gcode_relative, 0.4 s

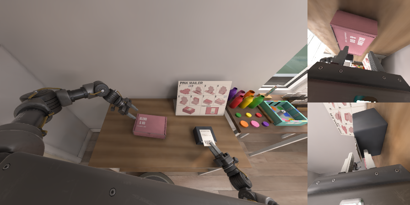R 406 -317 76, 81 59 0, 0 0 -100, 31. L 517 218 149, 2 -62 -79, 100 4 0, 59. Base. Camera 127 13 770, 64 11 -76, 17 -99 0

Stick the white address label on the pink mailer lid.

T1 G91 G1 X0.0 Y0.0 Z0.0 A0.0 B0.0 C0.0 S0.0
T2 G91 G1 X0.0 Y0.0 Z0.0 A0.0 B0.0 C0.0 S19.5
